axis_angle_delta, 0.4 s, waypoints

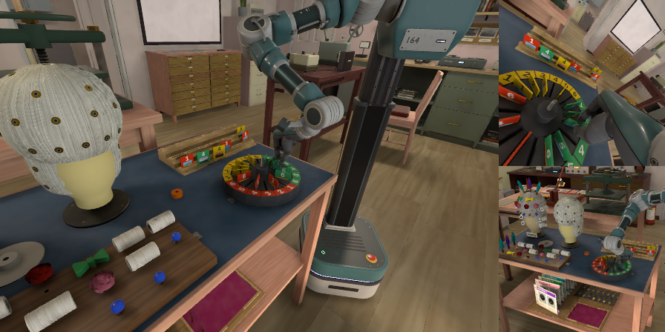R 279 -374 65, -8 -8 -99, -79 -60 11, 0, tips 15 35 125, 17 52 126, 7 45 63, -10 43 56, -22 41 51. Base. Camera 943 -396 414, -86 -9 -50, -13 99 4

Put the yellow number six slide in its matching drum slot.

position: -4.2 -2.7 3.8; rotation: 0.01 0.01 1.00 2.8; gripper: 0.8; thumb: 0.0 -0.4 0.0; index: -0.2 1.1 0.0; middle: 0.0 -0.1 0.6; ring: 0.0 -0.2 0.7; little: 0.0 -0.1 0.6
base: 0.0 0.0 0.0
